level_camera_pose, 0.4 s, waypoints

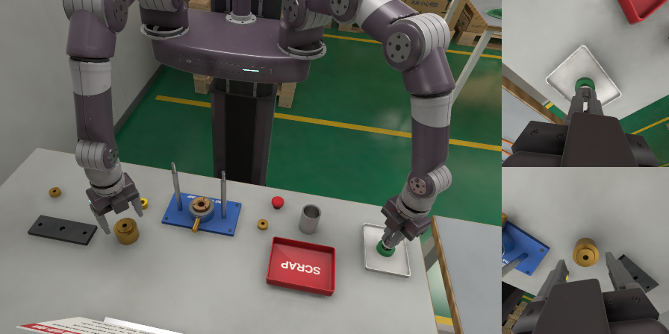R -284 702 496, 0 100 1, -78 0 -63, 74. L 388 721 470, 0 100 0, -49 0 87, 12. Base. Camera 1596, 3 71 70, 100 -5 0
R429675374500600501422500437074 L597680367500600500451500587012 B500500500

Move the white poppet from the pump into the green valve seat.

L597684367500600500451500587000
